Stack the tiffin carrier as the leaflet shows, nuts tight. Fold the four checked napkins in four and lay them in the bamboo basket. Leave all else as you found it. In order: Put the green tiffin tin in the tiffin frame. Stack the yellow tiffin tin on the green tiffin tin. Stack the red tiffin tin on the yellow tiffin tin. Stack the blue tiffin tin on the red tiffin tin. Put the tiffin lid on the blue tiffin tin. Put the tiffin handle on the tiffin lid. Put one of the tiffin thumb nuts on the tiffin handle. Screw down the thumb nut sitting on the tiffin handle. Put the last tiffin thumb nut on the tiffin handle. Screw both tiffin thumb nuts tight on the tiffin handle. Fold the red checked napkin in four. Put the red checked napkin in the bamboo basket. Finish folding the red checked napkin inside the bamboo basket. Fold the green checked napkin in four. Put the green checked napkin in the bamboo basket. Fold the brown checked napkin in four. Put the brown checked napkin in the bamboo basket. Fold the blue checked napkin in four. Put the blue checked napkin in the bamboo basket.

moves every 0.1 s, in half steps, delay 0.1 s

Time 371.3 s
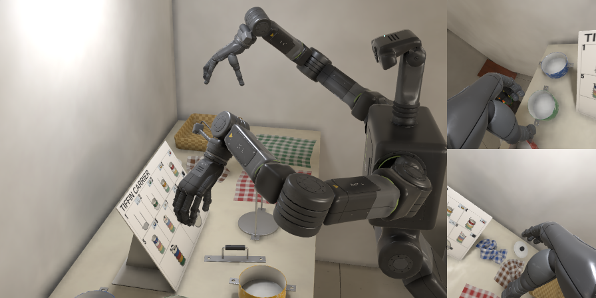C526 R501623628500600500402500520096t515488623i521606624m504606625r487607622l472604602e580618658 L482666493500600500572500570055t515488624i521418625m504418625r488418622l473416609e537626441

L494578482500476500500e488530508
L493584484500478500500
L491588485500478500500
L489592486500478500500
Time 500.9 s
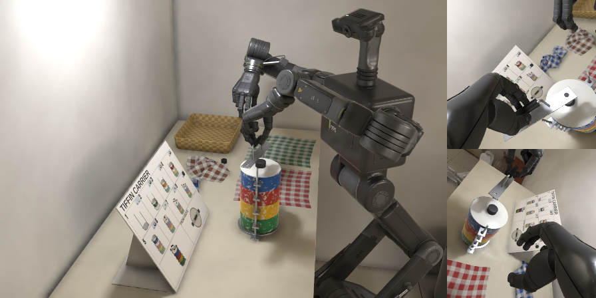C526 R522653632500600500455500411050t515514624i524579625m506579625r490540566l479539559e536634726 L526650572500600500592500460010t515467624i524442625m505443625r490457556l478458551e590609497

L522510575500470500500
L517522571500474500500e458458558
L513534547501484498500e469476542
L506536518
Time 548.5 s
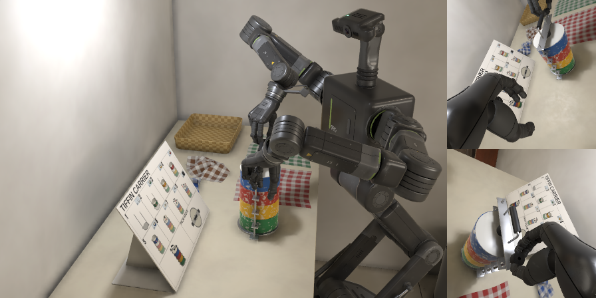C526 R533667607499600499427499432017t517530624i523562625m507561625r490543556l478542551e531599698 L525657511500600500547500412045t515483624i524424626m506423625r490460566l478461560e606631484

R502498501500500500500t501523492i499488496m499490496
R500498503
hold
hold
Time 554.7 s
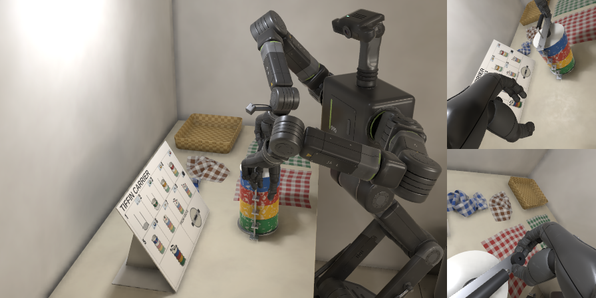C526 R533670607500600501469499595017t514530624i523562625m506562625r490543556l478542551e538585649 L525657511500600500547500412045t515483624i524424626m506423625r490460566l478461560e606631484

hold
Rt503517495i499491497m500492497
Rt501506499i500497499m500497499
Rt500499500i500501500m500501500
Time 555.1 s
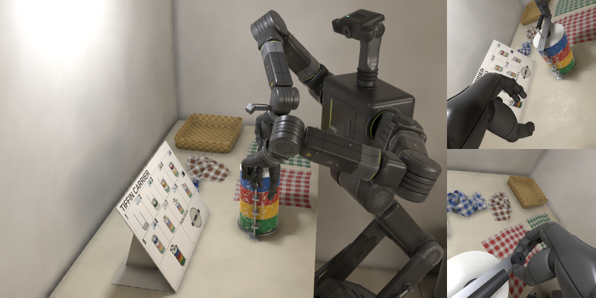C526 R533670607499600501469499595017t514530624i523562625m506562625r490543556l478542551e538585649 L525657511500600500547500412045t515483624i524424626m506423625r490460566l478461560e606631484

Rt500499500i500501500
Rt500498500i499502500m500502500
Rt500498500i499502500m500502500
Rt500497500i499503500m500504500
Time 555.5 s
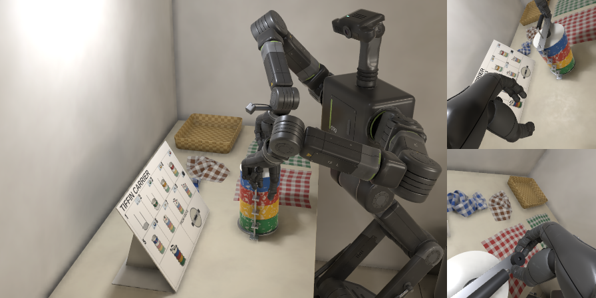C526 R533670607499600501469499595022t514527624i523564625m506564626r490543556l478542551e538585649 L525657511500600500547500412045t515483624i524424626m506423625r490460566l478461560e606631484

Ri500503500
Ri500501500
Ri501500500m500502500r500498503l500499504
Rt501500500i501500500m500501500r500498506l500499503
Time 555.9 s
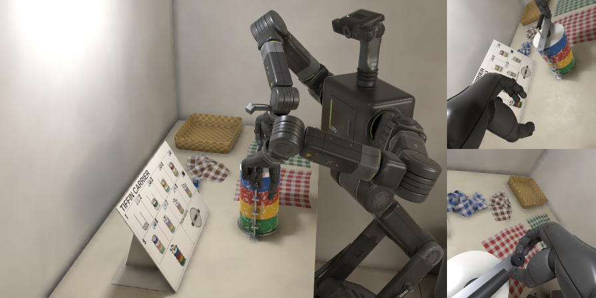C526 R533670606499600501469499595027t514525624i522567625m506568626r490543556l478541551e538585649 L525657511500600500547500412045t515483624i524424626m506423625r490460566l478461560e606631484

Ri501501501r500499504l501498506
Rr500500503l501499503
Rr500500502
Rl500500502
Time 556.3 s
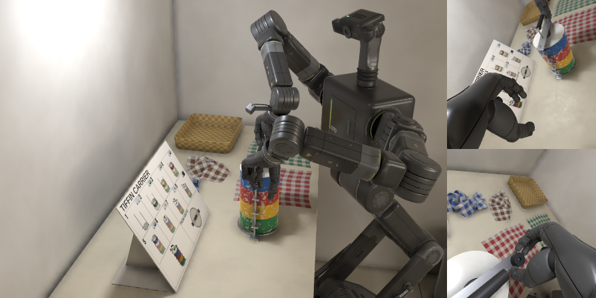C526 R533670607499600501469499595028t515525624i523568626m506568626r490541562l478540557e538585649 L525657511500600500547500412045t515483624i524424626m506423625r490460566l478461560e606631484

Rr500500502
Rr500500502
R502498504500498500500t500498500i500502500m500502500r500500502l500500502
R502500504498490499500r500500502
R500502503498480499500
R500502503500472500500r500499501l501500501
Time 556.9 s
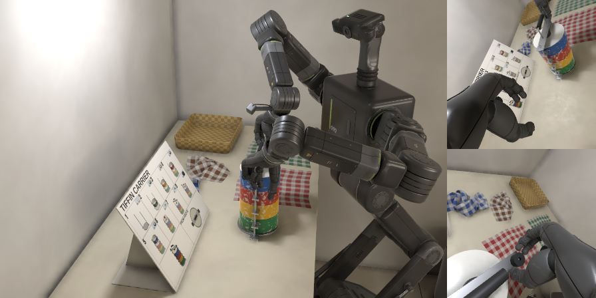C526 R533671607500600500463500593031t515523624i523570626m506570626r490541565l478539559e538585650 L525657511500600500547500412045t515483624i524424626m506423625r490460566l478461560e606631484

R502500504500466500500r500499501
R502498504500454500500
R500498503500440500500
R502498501500434500500e500490528
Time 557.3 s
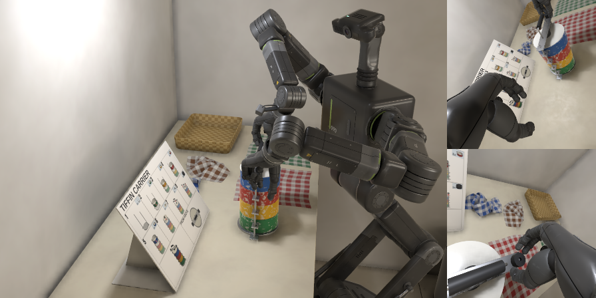C526 R533671607500600500437500578032t515523624i523570626m506570626r490540566l479539560e538585653 L525657511500600500547500412045t515483624i524423626m506423625r490460566l478461560e606631484

R503498503499432502500
R503498503499432502500
R502500504500432500500
R500498503500432500500
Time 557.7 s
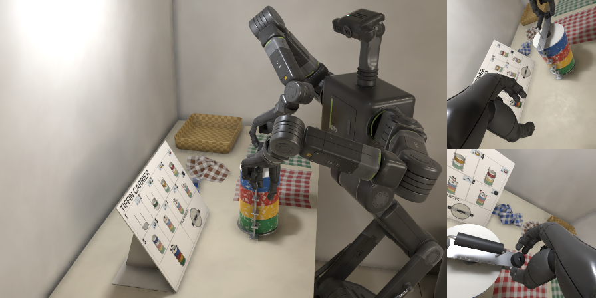C526 R533671607500600500409500541032t515523624i523570626m506570626r490540566l479539560e536584661 L525657511500600500547500412045t515483624i524424626m506423625r490460566l478461560e606631484

R500498503500432500500
R500498503500432500500e489512564
R500498503498432499500
R500498503498432499500
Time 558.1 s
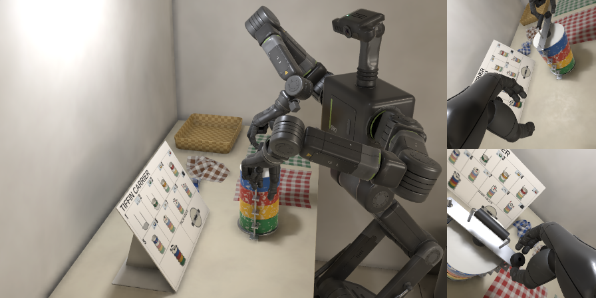C526 R533671607500600500400500495032t515523624i523570626m506570626r490540566l479539560e534587674 L525657511500600500547500412045t515483624i524424626m506423625r490460566l478461560e606631484

R502498504500432500500e486528577
R502500504500432500500
R502498501499434502500
R500498503499446502500
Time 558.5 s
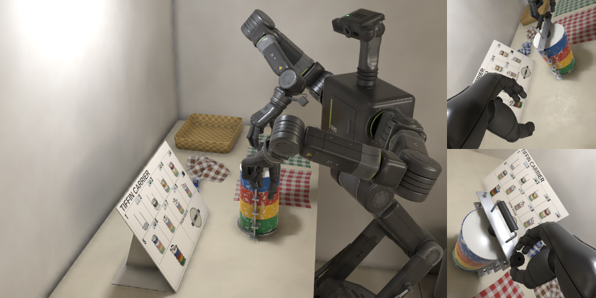C526 R533671607500600500413500451032t515523624i523570626m506570626r490540566l479539560e531593689 L525657511500600500547500412045t515483624i524424626m506423625r490460566l478461560e606631484

R500498503500460500500
R500498503498476499500
hold
hold
